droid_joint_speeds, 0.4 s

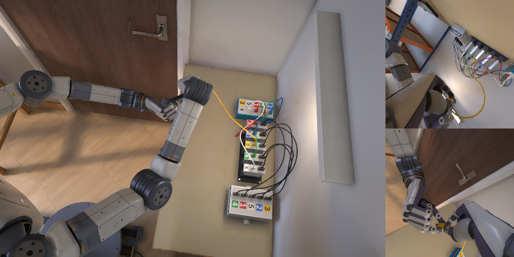R joints 62 15 -23 58 49 -87 -45, 719 -181 1050, 6 -12 -99, 53 85 -7, 0, tips 15 42 124, 16 55 125, 7 44 64, -10 41 57, -22 41 52. L joints 73 -1 -120 41 -116 -49 112, 706 -172 1026, 81 -54 23, 55 83 4, 0, tips 16 -40 124, 16 -59 125, 7 -45 63, -10 -43 56, -22 -41 51. Torso joints 769. Base. Camera 276 -483 2000, 35 21 -91, 60 -80 4

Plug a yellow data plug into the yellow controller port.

[0.00, 0.00, 0.00, 0.00, 0.00, 0.00, 0.00, 1.00, 0.000, 0.004, 0.000, 0.002, -0.005, 0.000, 0.000, 0.000, 0.000, -0.002, 0.002, -0.002, 0.000, 0.000, 0.000, 0.00, 0.00, 0.00, 0.00, 0.00, 0.00, 0.00, 0.95, -0.004, 0.045, 0.011, -0.005, -0.043, 0.009, 0.000, 0.000, 0.000, 0.000, 0.000, 0.000, 0.000, 0.000, 0.000, 0.000, 0.000, 0.000, 0.000]
